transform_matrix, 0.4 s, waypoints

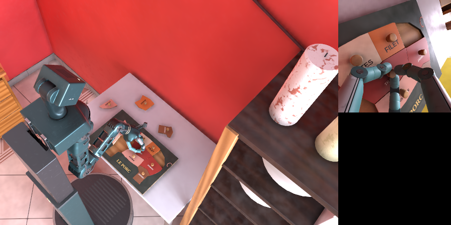R 352 -103 38, 4 -66 -75, -85 -42 33, 10, tips 0 -15 152, 7 4 149, -14 8 152. Base. Camera -202 -645 1736, 42 30 -86, 68 -73 8
matrix: 0.531 -0.847 0.037 0.352 -0.626 -0.421 -0.657 -0.103 0.571 0.326 -0.753 0.038; gripper: 0.010; thumb: 0.000 -0.015 0.152; index: 0.007 0.004 0.149; middle: -0.014 0.008 0.152
base: 0.000 0.000 0.000

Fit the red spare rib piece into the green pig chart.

matrix: 0.531 -0.847 0.037 0.352 -0.627 -0.421 -0.656 -0.103 0.571 0.325 -0.754 0.039; gripper: 0.012; thumb: 0.000 -0.016 0.152; index: 0.008 0.005 0.149; middle: -0.015 0.009 0.152
